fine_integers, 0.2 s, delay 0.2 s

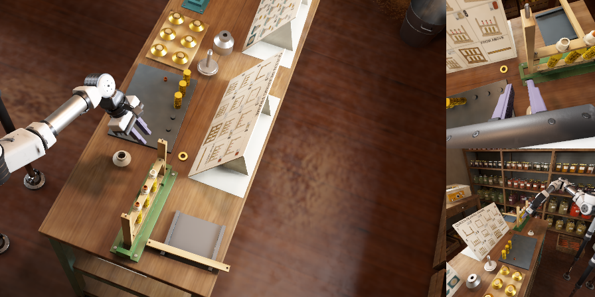R 721 80 981, 57 -1 -82, -2 -100 0, 25. Base. Camera 1050 -661 2404, -6 49 -87, 94 32 12
72079,7970,98083,29882,-221,9398,2527,0,0,0

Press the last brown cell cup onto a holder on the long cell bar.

70176,18996,94829,29903,-212,9397,2527,-1,0,0
